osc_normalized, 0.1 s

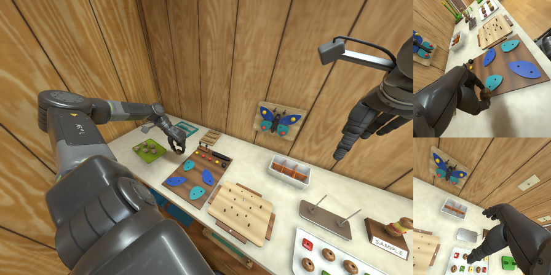R 434 31 392, 0 0 -100, 100 0 0, 96, tips 15 -12 123, 21 106 124, 4 106 125, -13 107 122, -28 104 102. L 300 546 95, -1 1 -100, -47 88 1, 15, tips 15 -26 124, 15 -67 126, 6 -44 64, -9 -41 57, -21 -39 52. Base. Head 47 38. Camera 55 67 586, 53 58 -62, 73 -68 -1

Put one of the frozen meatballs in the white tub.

[0.000, 0.000, 0.000, 0.000, 0.000, 0.000, -1.00, 0.000, 0.000, 0.000, 0.000, 0.000, 0.000, 0.000, 0.000, 0.000, 0.000, 0.000, 0.000, 0.000, 0.000, 0.000, 0.092, -0.112, 0.001, -0.004, 0.003, 0.041, 0.99, 0.000, 0.000, 0.000, 0.000, 0.000, 0.000, 0.000, 0.000, 0.000, 0.000, 0.000, 0.000, 0.000, 0.000, 0.000, 0.000, 0.000, 0.000, 0.000, 0.000]
